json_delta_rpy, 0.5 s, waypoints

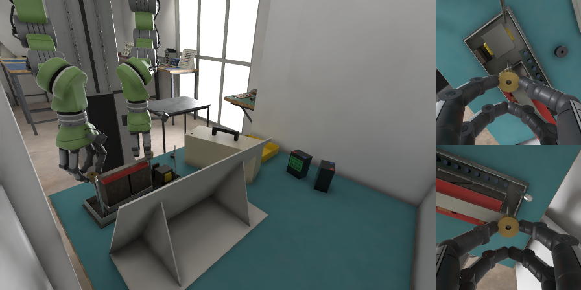R 478 -240 140, 0 0 -100, 42 -91 0, 21, tips 18 -18 146, 18 19 147, -18 5 142, -18 -6 142. L 475 -69 140, 0 0 -100, 86 -51 0, 21, tips 18 18 146, 18 -18 146, -18 -5 142, -18 5 142. Base. Camera 1060 -357 494, -59 67 -45, 72 69 7

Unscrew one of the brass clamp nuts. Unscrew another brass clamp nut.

{"right": {"position": {"x": -0.5, "y": 12.3, "z": 1.4}, "rotation": {"roll": -0.5, "pitch": -0.1, "yaw": -34.8}, "grip": 0.21, "thumb": {"thumb_x": -0.1, "thumb_y": -3.9, "thumb_z": 0.3}, "index": {"index_x": 0.0, "index_y": 3.4, "index_z": 0.4}, "middle": {"middle_x": 0.0, "middle_y": 3.7, "middle_z": 0.5}, "ring": {"ring_x": 0.0, "ring_y": -3.7, "ring_z": 0.5}}, "left": {"position": {"x": -6.9, "y": 8.7, "z": 0.1}, "rotation": {"roll": 0.0, "pitch": 0.1, "yaw": -34.7}, "grip": 0.22, "thumb": {"thumb_x": 0.0, "thumb_y": 4.2, "thumb_z": 0.5}, "index": {"index_x": 0.0, "index_y": -4.1, "index_z": 0.4}, "middle": {"middle_x": 0.0, "middle_y": -3.8, "middle_z": 0.6}, "ring": {"ring_x": 0.0, "ring_y": 3.8, "ring_z": 0.6}}, "base": {"forward": 0.1, "left": 0.1, "turn_left": 0.0}}
